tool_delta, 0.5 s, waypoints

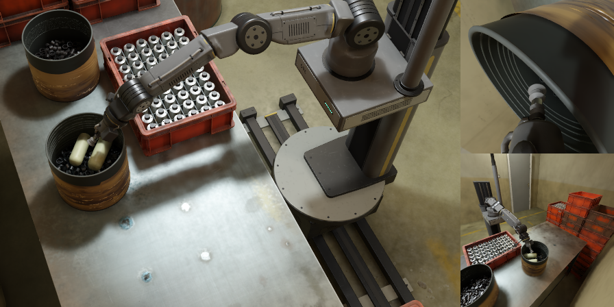R -317 1573 1061, -65 70 -30, 67 71 21, 40. Base. Camera 1734, 4 83 55, 100 -4 0

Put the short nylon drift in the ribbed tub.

R499481389500500500500 B500500500
